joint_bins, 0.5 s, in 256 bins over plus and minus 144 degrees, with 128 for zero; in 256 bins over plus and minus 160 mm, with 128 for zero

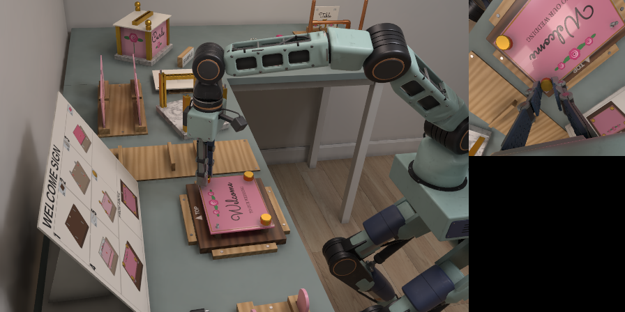R joints -15 46 -32 61 23 78 15, 652 -17 70, 1 -1 -100, 47 88 0, 23. Torso joints 187. Base. Camera 823 893 761, -21 -80 -57, -98 21 6

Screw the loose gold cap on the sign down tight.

124 131 119 128 135 130 182 24 128 128 128 128
